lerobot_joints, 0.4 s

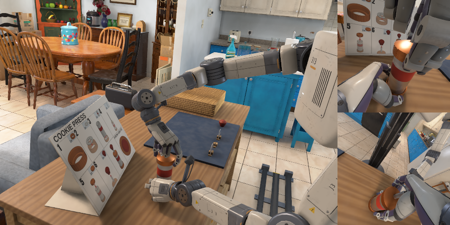R joints 71 19 -90 59 -68 90 65, 525 -90 145, 0 1 -100, -88 48 0, 73, tips 15 3 125, 24 91 125, 7 90 125, -10 41 62, -21 39 58. L joints 26 16 -62 73 25 -17 68, 526 -84 19, -4 -74 -67, -100 5 0, 58, tips 16 -10 124, 24 -84 126, 7 -84 125, -11 -43 56, -22 -42 51. Torso joints 792. Base. Camera 483 718 656, 5 -92 -38, -99 -9 8
{"right_j1.pos": 70.6, "right_j2.pos": 19.3, "right_j3.pos": -89.7, "right_j4.pos": 59.1, "right_j5.pos": -67.9, "right_j6.pos": 89.7, "right_j7.pos": 65.5, "right_grip.pos": 76, "right_thumb_x.pos": 15.0, "right_thumb_y.pos": 2.9, "right_thumb_z.pos": 124.5, "right_index_x.pos": 23.9, "right_index_y.pos": 90.6, "right_index_z.pos": 125.2, "right_middle_x.pos": 6.5, "right_middle_y.pos": 90.4, "right_middle_z.pos": 125.3, "right_ring_x.pos": -9.9, "right_ring_y.pos": 41.0, "right_ring_z.pos": 61.9, "right_little_x.pos": -21.2, "right_little_y.pos": 38.7, "right_little_z.pos": 57.6, "left_j1.pos": 25.7, "left_j2.pos": 15.7, "left_j3.pos": -61.7, "left_j4.pos": 73.3, "left_j5.pos": 25.3, "left_j6.pos": -17.5, "left_j7.pos": 68.0, "left_grip.pos": 61, "left_thumb_x.pos": 16.1, "left_thumb_y.pos": -10.2, "left_thumb_z.pos": 124.4, "left_index_x.pos": 24.2, "left_index_y.pos": -83.7, "left_index_z.pos": 125.5, "left_middle_x.pos": 6.9, "left_middle_y.pos": -83.6, "left_middle_z.pos": 125.4, "left_ring_x.pos": -10.5, "left_ring_y.pos": -42.9, "left_ring_z.pos": 56.1, "left_little_x.pos": -22.0, "left_little_y.pos": -41.6, "left_little_z.pos": 50.9, "t1.pos": 791.7, "forward.pos": 0.0, "left.pos": 0.0, "turn_left.pos": 0.0}

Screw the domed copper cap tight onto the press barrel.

{"right_j1.pos": 74.7, "right_j2.pos": 7.3, "right_j3.pos": -98.9, "right_j4.pos": 52.2, "right_j5.pos": -79.6, "right_j6.pos": 105.9, "right_j7.pos": 26.2, "right_grip.pos": 76, "right_thumb_x.pos": 14.8, "right_thumb_y.pos": 3.3, "right_thumb_z.pos": 124.6, "right_index_x.pos": 23.9, "right_index_y.pos": 90.6, "right_index_z.pos": 125.1, "right_middle_x.pos": 6.5, "right_middle_y.pos": 90.2, "right_middle_z.pos": 125.3, "right_ring_x.pos": -9.9, "right_ring_y.pos": 41.0, "right_ring_z.pos": 65.3, "right_little_x.pos": -20.7, "right_little_y.pos": 39.2, "right_little_z.pos": 59.8, "left_j1.pos": 25.9, "left_j2.pos": 15.7, "left_j3.pos": -61.9, "left_j4.pos": 73.2, "left_j5.pos": 25.7, "left_j6.pos": -17.5, "left_j7.pos": 68.0, "left_grip.pos": 45, "left_thumb_x.pos": 19.0, "left_thumb_y.pos": -41.4, "left_thumb_z.pos": 118.4, "left_index_x.pos": 22.5, "left_index_y.pos": -67.5, "left_index_z.pos": 123.5, "left_middle_x.pos": 5.9, "left_middle_y.pos": -70.3, "left_middle_z.pos": 122.9, "left_ring_x.pos": -10.7, "left_ring_y.pos": -43.2, "left_ring_z.pos": 56.0, "left_little_x.pos": -21.7, "left_little_y.pos": -41.6, "left_little_z.pos": 50.9, "t1.pos": 791.7, "forward.pos": 0.0, "left.pos": 0.0, "turn_left.pos": 0.0}
